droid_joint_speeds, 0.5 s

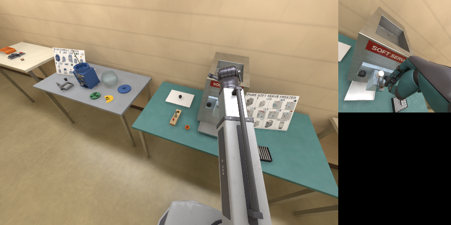R joints -15 105 106 -24 -76 39, 706 111 437, 1 -1 -100, 91 -42 1, 12, tips 15 33 122, 24 61 123, 6 60 122, -8 29 65, -16 31 56. Torso joints 704. Base. Head 21 48. Camera 27 200 961, 62 24 -75, 36 -93 0

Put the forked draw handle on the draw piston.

[0.00, -0.03, -0.004, 0.00, 0.03, 0.01, 0.99, 0.000, 0.000, 0.000, 0.000, 0.000, 0.000, 0.000, 0.000, 0.000, 0.000, 0.000, 0.000, 0.000, 0.000, 0.000, 0.000, 0.000, 0.000, 0.000, 0.00, 0.00]
